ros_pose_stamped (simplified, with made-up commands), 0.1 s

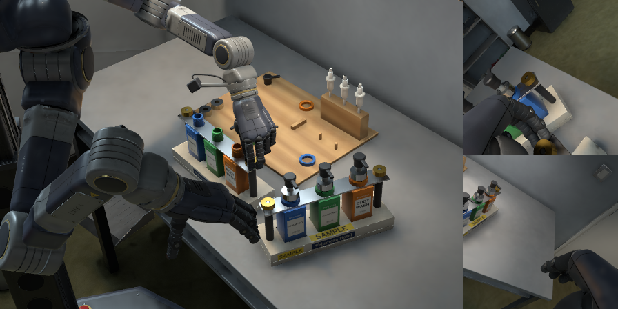R 271 -521 384, 0 0 -100, 98 20 0, 96, tips 15 -12 123, 21 106 124, 4 106 125, -13 107 122, -28 104 102. L 419 -64 142, 0 0 -100, -14 99 0, 23, tips 16 -29 124, 23 -68 125, 6 -66 125, -10 -40 65, -21 -39 58. Base. Camera 212 -1287 1160, 10 77 -63, 98 -19 -7
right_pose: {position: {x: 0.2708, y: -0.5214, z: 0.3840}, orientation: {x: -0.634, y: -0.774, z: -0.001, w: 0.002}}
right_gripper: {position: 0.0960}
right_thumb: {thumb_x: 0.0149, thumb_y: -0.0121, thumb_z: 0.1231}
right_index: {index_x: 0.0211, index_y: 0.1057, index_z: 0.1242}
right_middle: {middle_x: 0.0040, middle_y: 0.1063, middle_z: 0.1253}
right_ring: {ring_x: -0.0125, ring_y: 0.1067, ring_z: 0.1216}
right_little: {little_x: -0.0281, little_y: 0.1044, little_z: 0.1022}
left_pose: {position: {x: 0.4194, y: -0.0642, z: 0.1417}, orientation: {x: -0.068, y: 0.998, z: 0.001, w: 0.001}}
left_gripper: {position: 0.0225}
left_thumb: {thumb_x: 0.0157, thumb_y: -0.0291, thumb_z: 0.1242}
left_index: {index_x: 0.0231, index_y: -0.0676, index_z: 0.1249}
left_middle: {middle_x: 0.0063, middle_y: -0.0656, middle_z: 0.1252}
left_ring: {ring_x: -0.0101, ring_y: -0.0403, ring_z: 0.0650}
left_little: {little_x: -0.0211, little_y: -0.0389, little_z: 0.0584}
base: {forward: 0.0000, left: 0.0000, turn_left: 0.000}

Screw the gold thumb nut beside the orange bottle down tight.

right_pose: {position: {x: 0.2705, y: -0.5216, z: 0.3840}, orientation: {x: -0.634, y: -0.774, z: -0.001, w: 0.002}}
left_pose: {position: {x: 0.4191, y: -0.0644, z: 0.1421}, orientation: {x: -0.012, y: 1.000, z: 0.001, w: 0.000}}
left_gripper: {position: 0.0072}
left_thumb: {thumb_x: 0.0157, thumb_y: -0.0401, thumb_z: 0.1212}
left_index: {index_x: 0.0236, index_y: -0.0665, index_z: 0.1241}
left_middle: {middle_x: 0.0065, middle_y: -0.0611, middle_z: 0.1234}
left_ring: {ring_x: -0.0101, ring_y: -0.0403, ring_z: 0.0620}
left_little: {little_x: -0.0201, little_y: -0.0389, little_z: 0.0553}
base: {forward: -0.0001, left: 0.0000, turn_left: 0.000}
